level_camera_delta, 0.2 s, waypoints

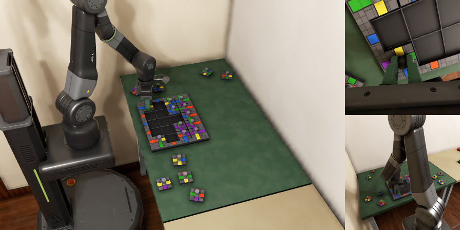R -111 1044 1175, 1 100 -1, 1 -1 -100, 14. Base. Camera 1079, 0 69 73, 100 0 0

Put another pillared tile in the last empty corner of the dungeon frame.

R499501500500500501495 B500500500
